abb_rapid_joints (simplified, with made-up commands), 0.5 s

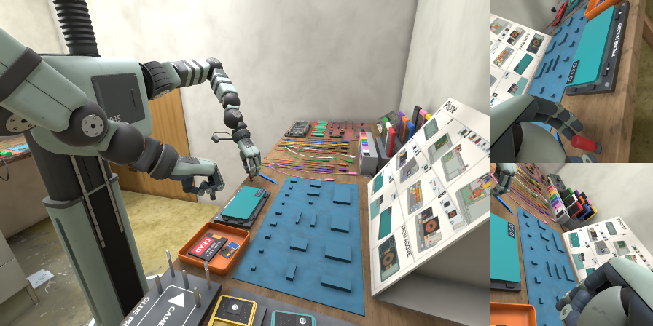R joints 136 40 16 143 -8 33 -70, 404 -108 129, 20 16 -97, 74 62 26, 0, tips 18 37 68, 14 41 105, 5 36 63, -9 34 56. L joints 118 75 30 131 18 18 -96, 388 230 30, 6 -1 -100, -75 66 -5, 27, tips 13 -20 105, 20 -59 105, 6 -59 105, -9 -34 55. Torso joints 720. Base. Camera 614 -508 381, -29 88 -38, 95 29 -6
T_ROB_R: MoveAbsJ [135.6,40.3,16.4,142.5,-8.0,32.6,-70.0], v10, fine, tool0;
T_ROB_R: g_MoveTo 0.0;
T_ROB_R: Set_thumb [18.0,37.0,67.8];
T_ROB_R: Set_index [14.3,40.7,104.8];
T_ROB_R: Set_middle [5.3,36.5,62.9];
T_ROB_R: Set_ring [-8.7,33.7,56.0];
T_ROB_L: MoveAbsJ [117.8,74.9,30.2,131.3,17.8,18.1,-95.8], v10, fine, tool0;
T_ROB_L: g_MoveTo 26.8;
T_ROB_L: Set_thumb [12.5,-19.5,104.8];
T_ROB_L: Set_index [20.4,-59.1,105.1];
T_ROB_L: Set_middle [5.5,-58.7,105.1];
T_ROB_L: Set_ring [-8.7,-33.5,55.4];
Set_torso [719.5];
Set_base [0.0,0.0,0.0];

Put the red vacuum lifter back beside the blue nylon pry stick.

T_ROB_R: MoveAbsJ [135.6,40.2,16.4,142.5,-8.0,32.5,-70.0], v10, fine, tool0;
T_ROB_R: Set_thumb [17.9,37.1,67.9];
T_ROB_R: Set_index [13.8,40.9,104.8];
T_ROB_R: Set_middle [5.3,36.2,63.0];
T_ROB_R: Set_ring [-8.7,33.4,56.7];
T_ROB_L: MoveAbsJ [135.4,81.7,33.7,138.6,38.3,13.0,-84.5], v150, fine, tool0;
T_ROB_L: g_MoveTo 53.1;
T_ROB_L: Set_thumb [12.5,-6.1,104.8];
T_ROB_L: Set_index [20.4,-71.8,105.2];
T_ROB_L: Set_middle [5.5,-72.1,105.2];
T_ROB_L: Set_ring [-8.7,-33.5,55.6];
Set_base [-0.1,0.0,0.0];
